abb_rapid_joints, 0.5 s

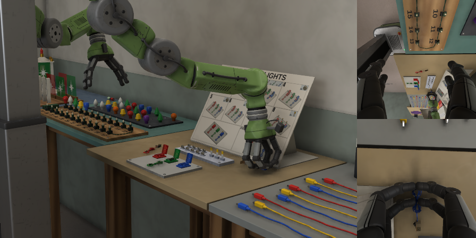R joints 20 5 34 41 142 90 -43, 492 -402 9, 0 -20 -98, -100 3 0, 0, tips 18 -8 130, 18 5 130, -18 10 130, -18 -10 130. L joints 25 -30 78 57 133 156 -93, 401 260 201, -6 -37 -93, 99 -14 -1, 126, tips 18 74 147, 18 -74 147, -18 -74 147, -18 74 147. Torso joints 839. Base. Camera -715 -1334 489, 66 72 -21, 73 -68 0
T_ROB_R: MoveAbsJ [20.4,4.5,33.5,41.3,141.9,90.1,-42.6], vmax, fine, tool0;
T_ROB_R: g_MoveTo 0.0;
T_ROB_R: Set_thumb [18.4,-7.8,129.9];
T_ROB_R: Set_index [18.4,5.2,130.0];
T_ROB_R: Set_middle [-18.4,10.1,130.4];
T_ROB_R: Set_ring [-18.4,-9.8,130.4];
T_ROB_L: MoveAbsJ [24.9,-30.3,77.5,57.5,133.4,155.7,-92.6], vmax, fine, tool0;
T_ROB_L: g_MoveTo 126.1;
T_ROB_L: Set_thumb [18.4,74.0,146.6];
T_ROB_L: Set_index [18.4,-74.1,146.5];
T_ROB_L: Set_middle [-18.4,-74.1,146.5];
T_ROB_L: Set_ring [-18.4,74.1,146.5];
Set_torso [839.3];
Set_base [0.0,0.0,0.0];

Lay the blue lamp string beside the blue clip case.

T_ROB_R: MoveAbsJ [17.8,-5.7,44.5,49.7,134.5,105.7,-37.9], vmax, fine, tool0;
T_ROB_R: Set_thumb [18.4,-6.1,129.1];
T_ROB_R: Set_index [18.4,1.7,128.7];
T_ROB_R: Set_middle [-18.4,6.7,128.7];
T_ROB_R: Set_ring [-18.4,-6.4,128.7];
Set_base [0.1,0.0,0.0];
